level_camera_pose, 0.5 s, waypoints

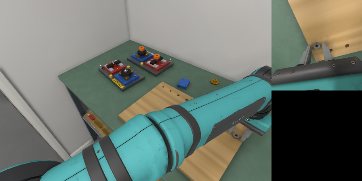R 319 520 307, 0 100 0, -62 0 78, 33. Camera 560, -6 68 73, 100 8 0
R580630327500600500438500578033

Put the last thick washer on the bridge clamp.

R580632327500600500438500579033
